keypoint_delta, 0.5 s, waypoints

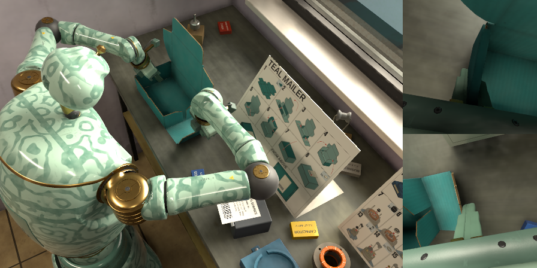R 9 1050 804, -4 97 25, 54 23 -81, 0. L -165 1094 1106, 38 89 25, 53 1 -85, 9. Base. Camera 1116, 0 80 60, 100 0 0

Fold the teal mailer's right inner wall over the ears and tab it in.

R450476554494454606586502498 L501515501500497504505497497 B500500500
